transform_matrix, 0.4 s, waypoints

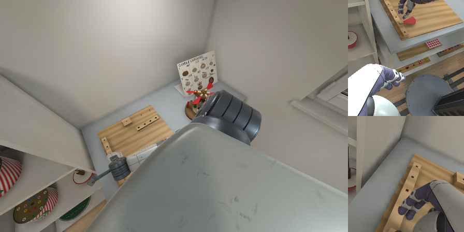R 452 -2 854, 11 26 -96, 93 -36 1, 24, tips 15 27 124, 23 66 126, 6 66 125, -10 40 66, -22 40 59. L 151 333 1036, -57 -37 -74, -79 49 37, 96, tips 15 12 123, 21 -106 124, 4 -106 125, -13 -107 122, -28 -104 102. Base. Head -58 55. Camera 88 -61 1550, 30 -49 -82, -85 -53 0
right matrix: 0.346 0.932 0.108 0.452 0.896 -0.363 0.257 -0.002 0.279 0.008 -0.960 0.854; gripper: 0.024; thumb: 0.015 0.027 0.124; index: 0.023 0.066 0.126; middle: 0.006 0.066 0.125; ring: -0.010 0.040 0.066; little: -0.022 0.040 0.059
left matrix: -0.227 -0.789 -0.570 0.151 -0.791 0.491 -0.365 0.333 0.568 0.368 -0.736 1.036; gripper: 0.096; thumb: 0.015 0.012 0.123; index: 0.021 -0.106 0.124; middle: 0.004 -0.106 0.125; ring: -0.013 -0.107 0.122; little: -0.028 -0.104 0.102
base: 0.000 0.000 0.000
head: -1.013 0.958

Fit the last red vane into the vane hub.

right matrix: 0.341 0.932 0.125 0.451 0.893 -0.362 0.267 -0.002 0.294 0.021 -0.956 0.805; middle: 0.006 0.066 0.126; ring: -0.010 0.040 0.065; little: -0.021 0.040 0.059
head: -1.011 0.958
